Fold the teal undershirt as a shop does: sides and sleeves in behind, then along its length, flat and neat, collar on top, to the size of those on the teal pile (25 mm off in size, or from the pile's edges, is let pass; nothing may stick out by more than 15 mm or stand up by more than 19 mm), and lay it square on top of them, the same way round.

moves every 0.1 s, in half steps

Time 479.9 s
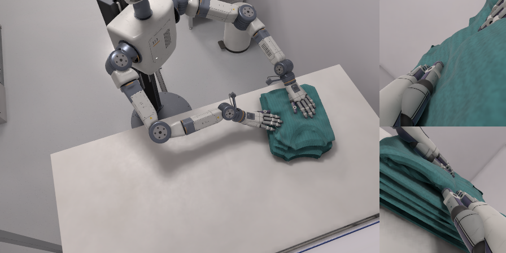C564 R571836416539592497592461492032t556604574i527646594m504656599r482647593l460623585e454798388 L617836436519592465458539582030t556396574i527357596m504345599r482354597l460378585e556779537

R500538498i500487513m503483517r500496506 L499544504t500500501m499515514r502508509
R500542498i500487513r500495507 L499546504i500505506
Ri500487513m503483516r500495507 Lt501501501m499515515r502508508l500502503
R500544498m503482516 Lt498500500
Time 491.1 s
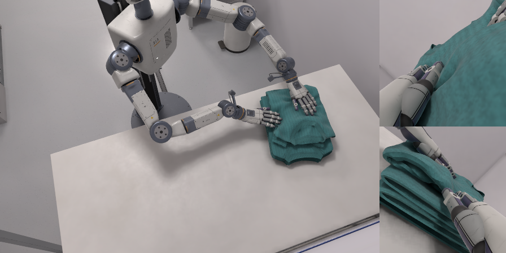C564 R571835418538592496592462496030t555604574i527644596m503653602r482645597l460623585e454797387 L619835440517591463460541582030t556396574i527356596m504346602r482355597l460377585e555782540

R500516484 L497516487i500501501
Ri500498502 Lr500503503
hold
Ri500498502m497492508 Li500501501r501503503l500501501
hold
Rr500499502 Lr501503503
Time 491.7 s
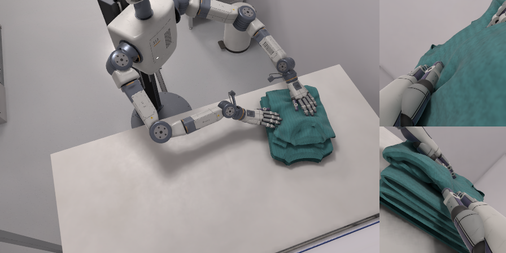C564 R571835418538592496592462496030t555604574i527644597m504653602r482645597l460623585e454797387 L619835439517591463460541582029t556396574i526357597m505347602r482355597l460377585e555782540

Lm503505505
Rm497493507
Rr500499500 Lt499500500m503504505
Rr500499501 Li501500501
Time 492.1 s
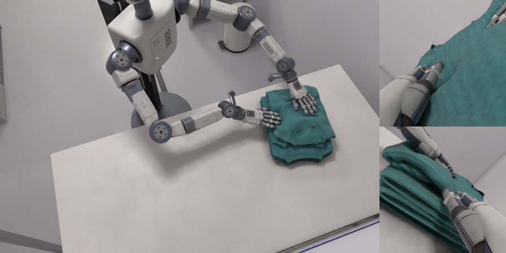C564 R571835418538592496592462496029t555604574i527644597m504653602r483645598l460623585e454797387 L619835439517591463460541582029t555396574i526357597m505347602r482355597l460378585e555782540

R500518490
Ri499498502r499499501
Ll500499500
L497518493t501501500m502505505
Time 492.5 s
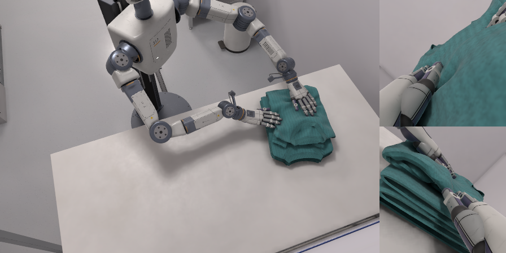C564 R571835418538592496592462496029t555604574i527644597m504653602r483645597l460623585e454797387 L619835439517591463460541582030t555396574i527356597m505346602r482355597l460377585e555782540

R500516490 L497516493i500501501
R500512492 L497512495l500501501
R502508492i499498503 L497508495t500500501
R502506492 L499504498505502503500t499499501
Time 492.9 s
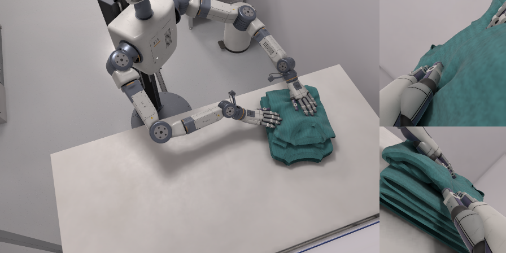C564 R571835418538592496592462496029t555604574i527643597m504653602r482645597l460623585e454797387 L619835439517592463460540582030t555397574i527356597m505347602r482356597l460377585e555781540

R501504494503504505500m496494506 L499502498t500499500r502502503
R501502496r499499501e505490497 L499500498
R501500496501502504500i499499501 L498498500504502501500t501500500m502503503
R501496496i500499500m498496504 L498496500502502500500t502501500r501501501
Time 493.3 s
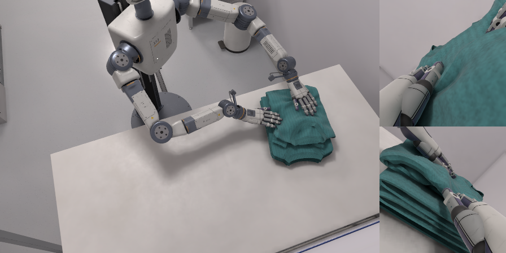C564 R571833418537593496593462495028t555604574i526642599m503651605r482644598l460623585e455795387 L619833439516592464460539583028t556396574i527357597m505349604r483357599l460377585e556780541

R501498496501502502500i500500499m498497503r500501499 L498496500i500500499m501502502e504490501
R501500494m499498502r501501499 L499498496m501501501r500500499e503492497
R500502492i501502498m499499501 L501500494t498499500m501500500e499498494
R500502490m499500500 L500502492m500499500r499499499e500498490
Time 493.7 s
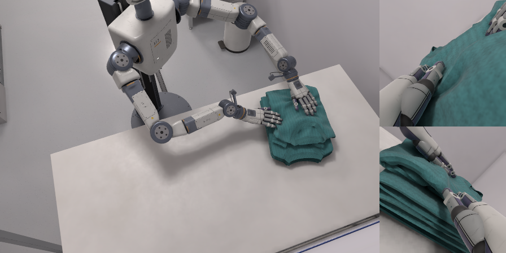C564 R571833417537593496593463494027t555604574i526642598m503650605r482645597l460623585e455795386 L619833439516592464460539583029t557397574i527357597m506349605r484357599l460377585e556779540

R501502488m499501500 L498502489m500499499r499498499
R501502488m499501499 L499502487t501500500r499499499
R501502488 L501502488
R501502488m500499501 L501502488t499500500m500501501r500499498
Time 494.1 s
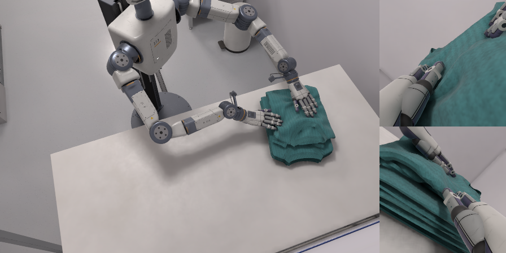C564 R571833415537593496593463494029t555604574i527644597m503652605r483645597l460623585e454794385 L619833437516592464460539583028t557396574i527357596m505349606r483356599l460377585e556779538

R501502488m500498501 L501502488t497499500m500497495r500498497
R501502488m500502496 L501504486m500496494
R501504488m499499499 L501504486t499499500m500496493
R501504488m499504494 L499502487t501500500m501499497
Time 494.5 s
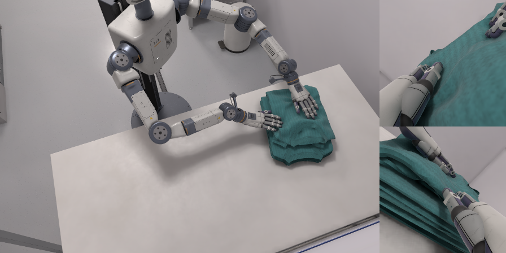C564 R571833413537593496593463494028t555604574i527644597m505650606r483645597l460623585e454794385 L619833434516592464460539583028t554396575i527357596m504348604r483357600l460377585e556779536

R500502490m499504493 L500502490m501499496r499497496
R500502490m498501497 L502502492t499500500r499496495
Rm498501496 Lt499500500m501496492r499496494
Rm498501495 Lt501500500r500496494
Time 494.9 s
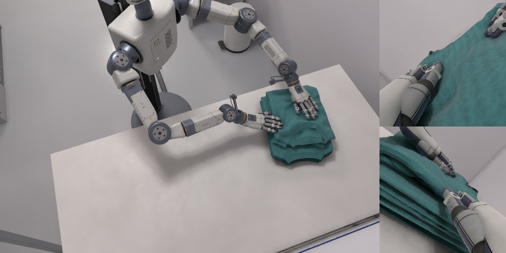C564 R571833411537593496593463494029t555604574i527644597m505653604r483645597l460623585e453793384 L619833433516592464460539583029t554396574i527357596m504346600r482356598l460377585e556779534

Rm498504491 L500500500m500499497r500498496
Lt501500500m500503504r500498497
Rm501503497 Lm499503505r500499498
Rm501498505r499500500 Lr500499498
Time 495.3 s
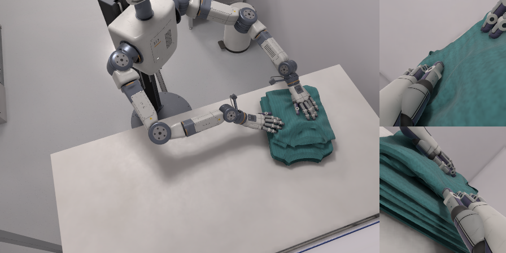C564 R571833411537593496593463494031t555604574i527644597m503656595r483645597l460623585e453793384 L619833433516592464460539583030t556396574i527357596m505346599r482356599l460377585e556779534

Rm501497507 Lt501500500m500502504
Lr500497496
Lm500501502
Rr500499501 Lm500500501r500497495
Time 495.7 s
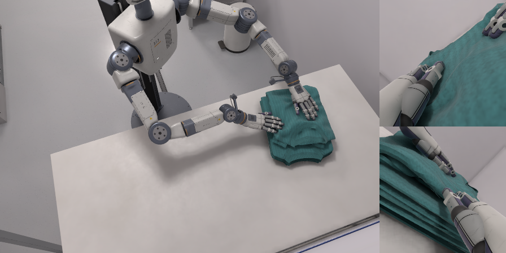C564 R571833411537593496593463494030t555604574i527644597m504654601r482645597l460623585e453793384 L619833433516592464461539583030t557396574i527357596m505347602r482356599l460377585e556779534

Rm501499501 Lt499500500
Lr500498497
hold
R500498498 L500498498m499500500
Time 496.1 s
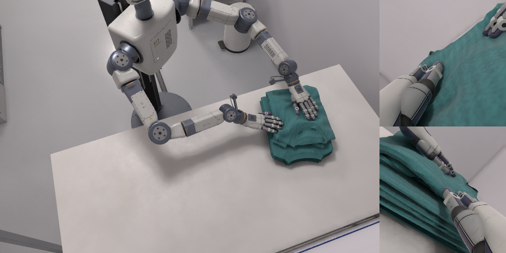C564 R571833411537593496593463494030t555604574i527644597m505654602r482645598l460623585e453793384 L619833433516592464460539583030t556396574i527357596m505347602r482357600l460377585e556779534

R500486498m500499501 L500486500
R500472500r500501500 L500472500
R500466500 L500466500r500498497
R500466502 L498466500
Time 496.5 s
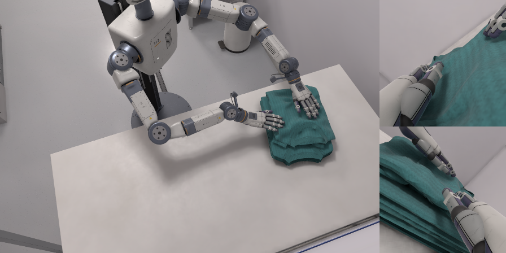C564 R571827411536593496593463494029t555604574i527644597m505653603r482645597l460623585e453791383 L619827432516592464460539583030t556396574i527357596m504347602r483357600l460377586e557776535

R500464500m500501499 L500464500m501500500
R500464500r500500499 L501466502
R501466504501500502500 L500470508500500502500r500497497
R502462511503502505500r500499500e512472495 L500472518501500504500
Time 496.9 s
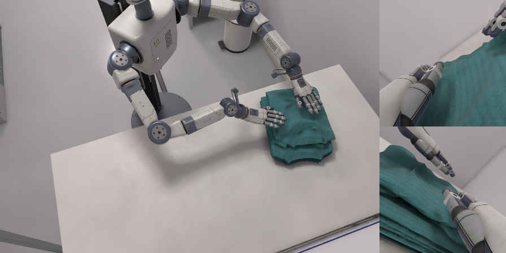C564 R571819411535593497593464493030t555604574i527644597m505654602r482645597l460623585e454788382 L619820434515592465460538583030t556396574i527357596m505347602r483356599l460377586e558772538

R501450515505504505500 L501462529503500507500r500497496
R500436516504506507500 L503450540504500509500r500498497e506464534
R501424521506506510500r500501500 L502442546504500511500r500500499e505462538
R501416523508506510500 L501438549503500513500r500501501e502464542
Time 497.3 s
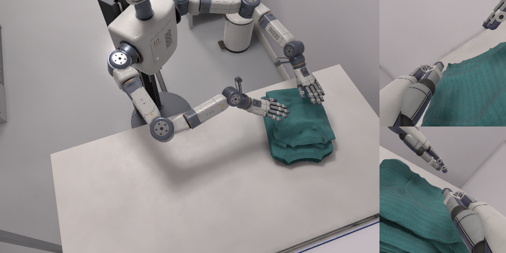C564 R571805416530595499595470488030t555604574i527644597m505654602r482645597l460623585e459780381 L619809443509594467457534584030t556396574i527357596m505347602r483355597l460377586e559765545

R501414521507506512500 L501438549503498513500r500501501e501464541
R503416521507506512500 L503438550503498513500
R503414521508506510500 L503438550504500511500
R501416523506506510500 L503436550504500511500
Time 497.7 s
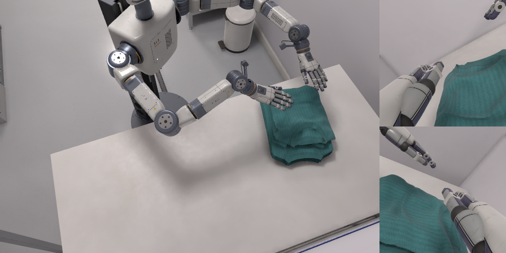C564 R571789420523597503596478483030t555604574i527644597m505654602r482645597l460623585e465769383 L619797452502595469454529584030t556396574i527357596m505347602r483355597l460377586e559758553

R501414523506506510500e533438518 L501436549503500513500
R501414521507506512500 L501436549503500513500
R501414521507506512500 L502438552505498512500
R501418521508506510500 L503440550505498512500
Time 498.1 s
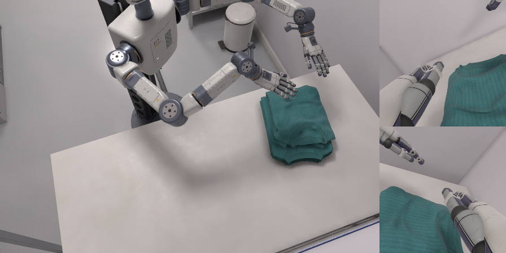C564 R571768425514599508597488477030t555604574i527644597m505654602r482645597l460623585e472757388 L619782465492596472451521584030t556396574i527357596m505347602r483355597l460377586e558752559

R501422521506506510500 L503442546504500511500
R502432519504506507500 L503450540502500511500
R501448513505504505500 L501462531502500509500e496478507
R500464508503502505500 L501472521503500505500
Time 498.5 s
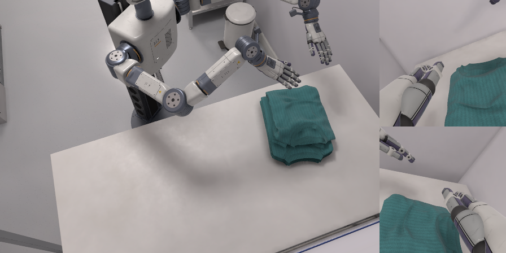C564 R571755429509599512596494473030t555604574i527644597m505654602r482645597l460623585e477747394 L619772473486595473449516585030t556396574i527357596m505347602r483355597l460377586e557748561

R501482502 L500486508
hold
hold
hold
B500500499
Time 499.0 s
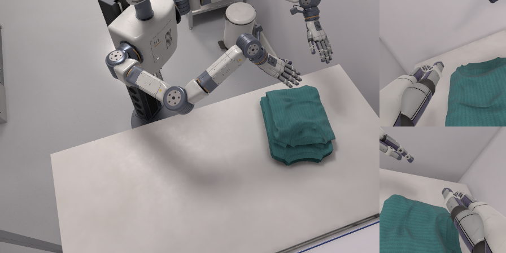C564 R571754429509599511596495473030t555604574i527644597m505654602r482645597l460623585e478745395 L619771473485595474450516585030t556396574i527357596m505347602r483355597l460377586e557747561

B500500491
L500500500 B500500478
R499500498 B500500463
B500500450
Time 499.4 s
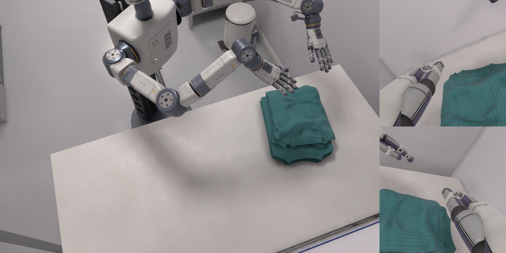C564 R564754418510599511594495465030t555604574i527644597m505654602r482645597l460623585e471745392 L616771459483595475456516589030t556396574i527357596m505347602r483355597l460377586e560747554

B500500439
B500500432
B500500428
B500500428
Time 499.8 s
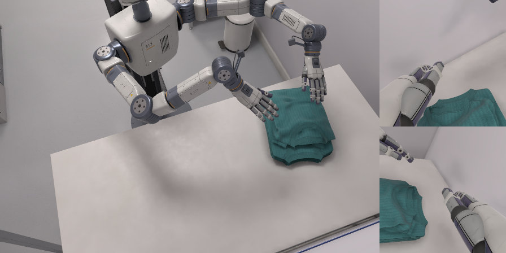C564 R544754392512599509584495447030t555604574i527644597m505654602r482645597l460623585e448745386 L602771421478595479476515596030t556396574i527357596m505347602r483355597l460377586e567747527

B500500431
B500500438
B500500447
B500500460
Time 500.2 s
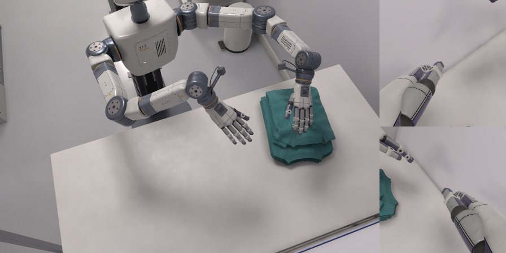C564 R521754373513599506574495432030t555604574i527644597m505654602r482645597l460623585e425745385 L584771391475595484493515599030t556396574i527357596m505347602r483355597l460377586e569747500

B500500474
B500500489
hold
hold
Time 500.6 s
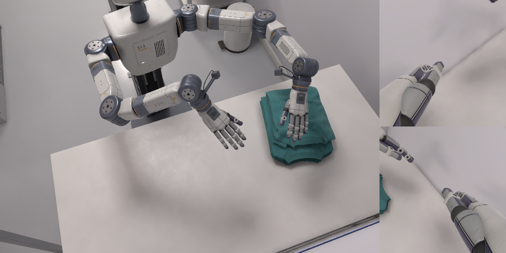C564 R517753371513599506571495430030t555604574i527644597m505654602r482645597l460623585e419745385 L581771386475595484496516599030t556396574i527357596m505347602r483355597l460377586e568747493

Lt502501501i499501502 B500500499
Lt517516510i498508510m500505505r500501502
Lt522544528i496519518m499519515r501510510l502502503
Lt502573543i496527521m499535520r503522518l505508509
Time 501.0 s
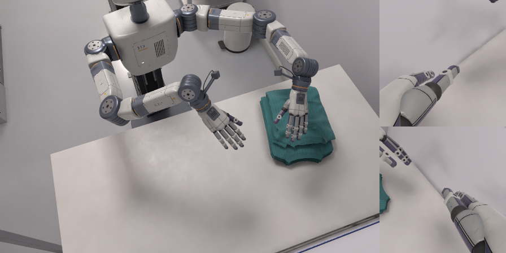C564 R517753370513599506571495430030t555604574i527644597m505654602r482645597l460623585e419745385 L580771386475595484496516599038t572412585i525365606m504354609r483358601l460378586e568747493

Lt461589541i496525517m499536516r504524517l509514514
Lt441575522i498517509m500524508r503521512l509515513
Li499511505m500514502r502516507
Lt477520497m500506501r501512504l503505503
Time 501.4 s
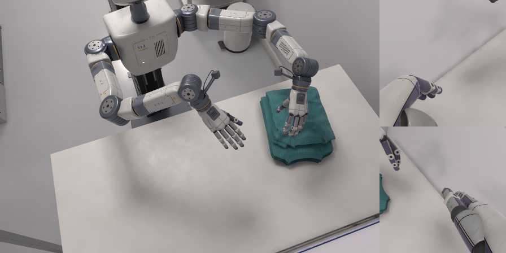C564 R517753370513599506571495430030t555604574i527644597m505654602r482645597l460623585e419745385 L580771386475595484496516599096t524505625i521393624m504391625r487386620l470394601e568747493

Lt492507498
R501500502 L502502500t496488500i500510501m500511500r500514501l501507504
R506498508500496498500 L506506501502498499500t498485501i500512501m500512500r500513500l501510505
R511496515501494496500 L512512501i500513501m500511500r500512500l501511505
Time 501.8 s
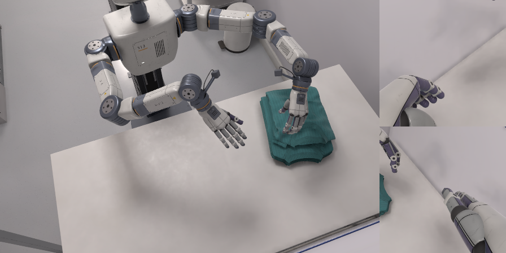C564 R518753372514599506572494431030t555604574i527644597m505654602r482645597l460623585e419745385 L581772386475596485496515599081t515500624i521405625m504404625r487404622l472405607e568747493

R515496522499492496500 L518518500503496497500i500511500m500512500r500512500l501511503
R520494527499488496500 L524526502503496495500i500512500m500512500r500512500l500511501
R525492533499486494500 L528530505503494495500t500499498i500510500m500512500r500512500l500512500
R527492535499484494500 L532530505503494495500t500492499i500511500m500512500r500512500l500511500
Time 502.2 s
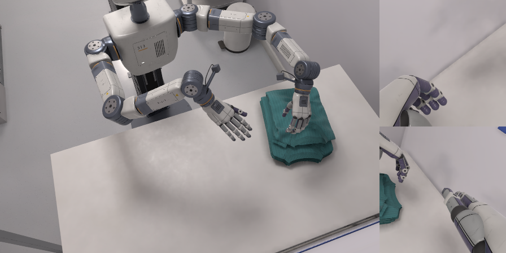C564 R522752377517598507577491437030t555604574i527644597m505654602r482645597l460623585e421746386 L586777387479597486493513599064t515495625i521418626m504416625r487417622l473419609e568748492

R526492537499484494500 L532530503505494495500t500489500i500512500m500512500r500512500l500510500
R527492535500484492500 L530532503505494495500t500489500i500511500m500512500r500511500l500505500
R527492535500484492500 L530532503506494493500t500489500m500505500r500505500l500503500
R526492537499484494500 L532532503504494493500t500489500m500504500r500503500
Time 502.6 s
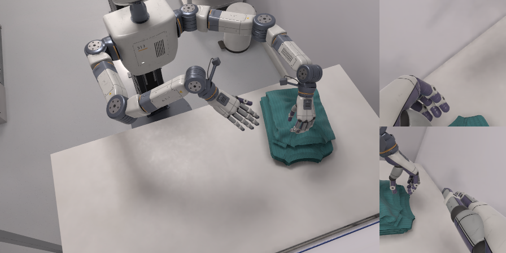C564 R528750385521597509584487447030t555604574i527644597m505654602r482645597l460623585e425747387 L593784388483598489489509599038t515483624i521431626m504430626r487430622l472428609e568750491

R526492537499486494500 L533532502503494495500t500496499i500504499m500502499
R527494535499486494500 L532532503503494495500t500498500i500501500m500502500
R529492536500484492500 L530532503506494493500t500495499i500503499m500502499
R527492535502484492500 L532532503506492493500t501486497i500506498m500504499
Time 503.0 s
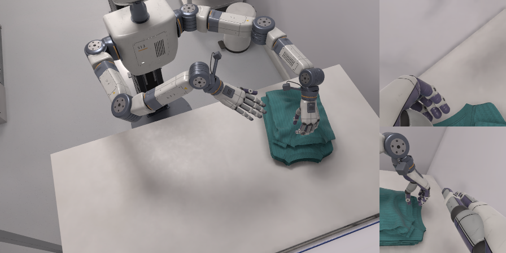C564 R535748394525596512589482458030t555604574i527644597m505654602r482645597l460623585e429748389 L601791389488599492484506599027t515475624i521434625m504432625r487431622l472429609e567752489

R526492537501484494500 L532530503503494495500t500499500i500499500m500501500
R527492535499486494500 L532532503503494495500t500503501m500498501
R528492537500486492500e514492510 L532532503506494493500t499506502e495500486
R527492535500484492500e507482506 L532532503506494493500
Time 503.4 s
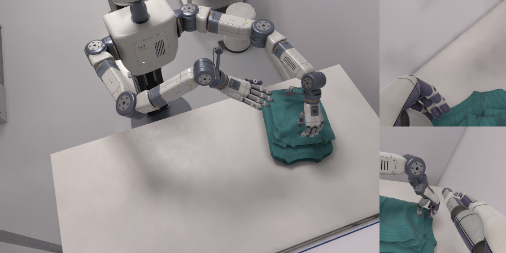C564 R540747402528595515592477468030t555604574i527644597m505654602r482645597l460623585e432748392 L608798390493600495480504598028t515475624i521432625m504432625r487431622l472429609e566753486

R525492535499484494500e508480508 L531528501503494495500
R527492535499484494500e508478508 L531532501503492495500
R529492536500484492500e508478508 L532532503504492493500
R527492535500486492500e508480510 L530532503506494493500
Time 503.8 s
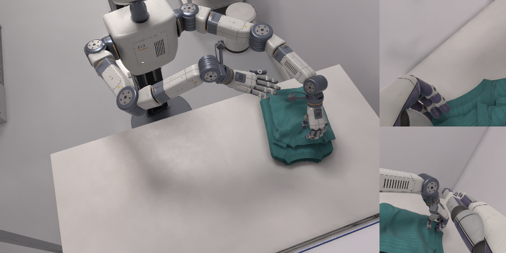C564 R546745410531593518594472480030t555604574i527644597m505654602r482645597l460623585e434743393 L615805391497600498475502597028t515475625i521432625m504431625r487431622l472429609e565755482

R522494530499488494500e508482510 L528530505505496495500
R519492525499490496500e506480510 L522520501503496497500
R514494518501492496500e504482507 L516514502501496496500
R507500512e501492502 L508510500
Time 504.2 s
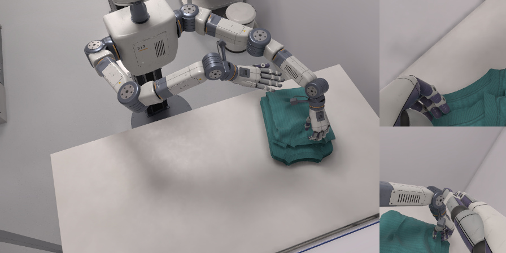C564 R550744415533592520594470486030t555604574i527644597m505654602r482645597l460623585e436739396 L619809391500600500473500596028t515475625i521432625m504431625r487431622l472429609e563758477

R503498505500498498500 L506504501
hold
hold
hold
L500500500
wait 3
L500502500
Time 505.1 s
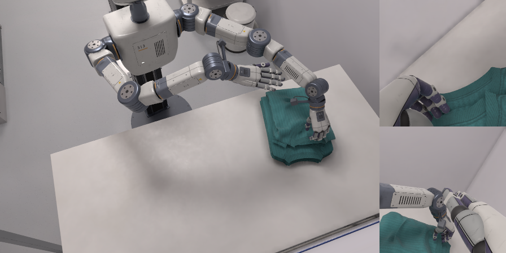C564 R550743415533592520594469487030t555604574i527644597m505654602r482645597l460623585e436739396 L620810391500600500472500596028t515475625i521432625m504431625r487431622l472429609e562758477

L500506500
L500510500
L500512498
L500512498
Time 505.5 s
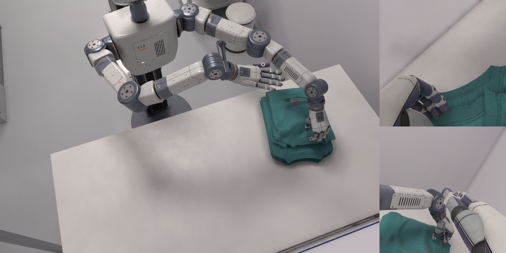C564 R550743415533592520594469487030t555604574i527644597m505654602r482645597l460623585e436739396 L620811391500600500473500596028t515475625i521432625m504431625r487431622l472429609e562759476

L500512500
L500512502
L500512502
L500512500
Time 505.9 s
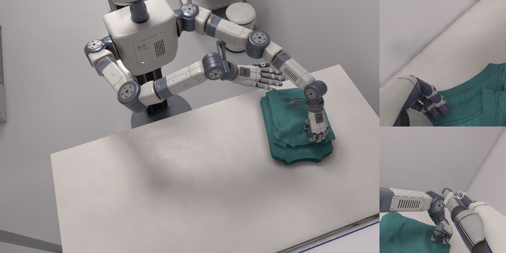C564 R550743415533592520594469487030t555604574i527644597m505654602r482645597l460623585e436739396 L620814391500600500473500596028t515475625i521432625m504431625r487431622l472429609e562760476

L500512498
L500512498
L500512500
L500512502
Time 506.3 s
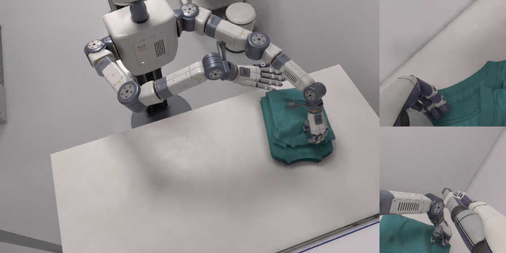C564 R550743415533592520594469487030t555604574i527644597m505654602r482645597l460623585e436739396 L620817391500600500473500596028t515475625i521432625m504431625r487431622l472429609e561761475

L500512502
L500510500
L500510498
R500500500 L500512500
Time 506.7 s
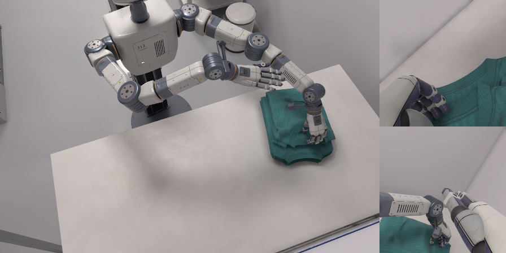C564 R550743415533592520594469487030t555604574i527644597m505654602r482645597l460623585e436739396 L620819391500600499473500596028t515475625i521432625m504431625r487431622l472429609e561763475

L500514500
L500500500
Li500499500
L502502500
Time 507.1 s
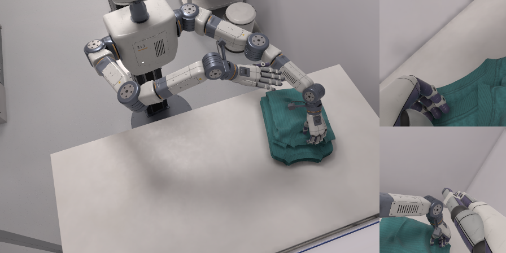C564 R550743415533592520594469487030t555604574i527644597m505654602r482645597l460623585e436739396 L620819391500600499473501596028t515475625i521432625m504432625r487431622l472429609e561763475

hold
hold
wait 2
L500504500
hold
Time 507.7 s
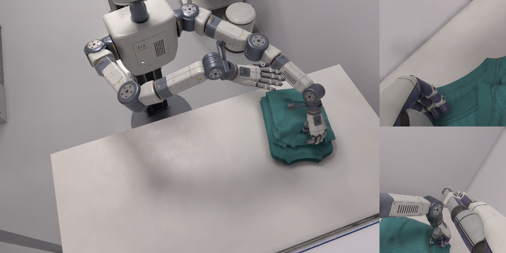C564 R550743415533592520594469487030t555604574i527644597m505654602r482645597l460623585e436739396 L620819391500600499473501596028t515475625i521432625m504432625r487431622l472429609e561763475

hold
L500504500
L500506500m500499501
hold
L501504502502500500500
Lm500498501
L500506500
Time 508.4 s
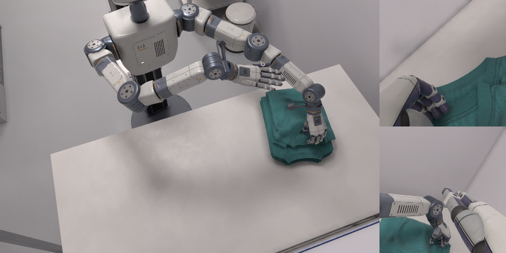C564 R550743415533592520594469487030t555604574i527644597m505654602r482645597l460623585e436739396 L620819391500600500472500596028t515475625i521432625m504432625r487431622l472429609e561763475

hold
Li500500501
hold
Lt500497500i500502501m500501501r500503500l500502500
Lt500494500i500507500m500505500r500505500l500505500
Li500508499m500505500r500505500
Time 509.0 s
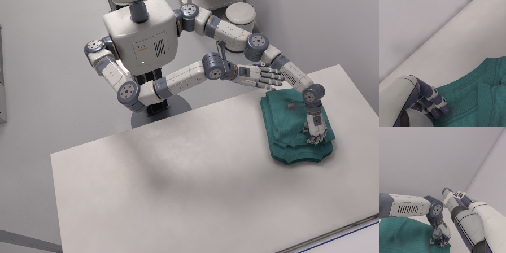C564 R550743415533592520594469487030t555604574i527644597m505654602r482645597l460623585e436739396 L620819391500600500472500596022t515471625i521435626m504434626r487435622l472432609e561763475

Lt500495500i500509499m500506500r500505500l500505500
Lt500495500i500508499m500505500r500505500l500506500
Lt500495500m500506500r500505500
Lt500495500i500506500m500506500r500505500l500506500
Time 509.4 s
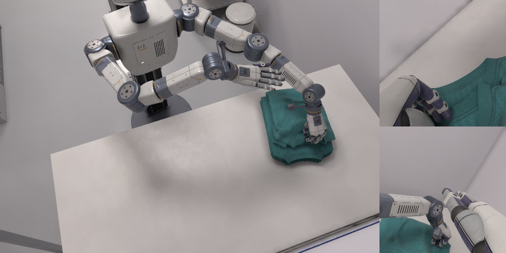C564 R550743415533592520594469487030t555604574i527644597m505654602r482645597l460623585e436739396 L620819391500600500472500596010t515466625i521444625m504439626r487441622l472438609e561763474

Lt500494500i500505500m500506500r500505500l500506500
Lt500494500i500506500m500501500r500505500l500506500
L501506502t500494499i500507499m500500499r500506500l500506500
Lt500493499i500506498r500506500l500506500
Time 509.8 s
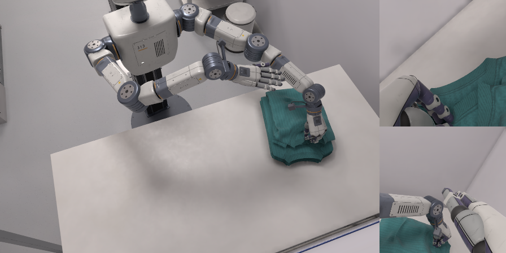C564 R550743415533592520594469487030t555604574i527644597m505654602r482645597l460623585e436739396 L620819391500600500473500596002t515461625i521448626m504440626r487446622l472445610e561763474

Lt500493499r500506500l501506500
Lt500494499i499503499r500503500l501502500
Lt501489496i499507498m500502499
Lt502482493i498511496m500504499
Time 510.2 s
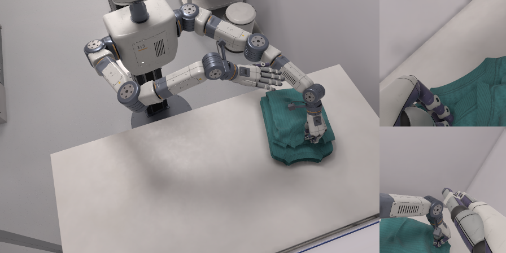C564 R550743415533592520594469487030t555604574i527644597m505654602r482645597l460623585e436739396 L620819391500600500473500596000t514456624i521450626m504441624r487451622l473449610e561763474

Lt503479490i498514494m500506498
Lt504483492
L500506500t505485493i499512495
hold
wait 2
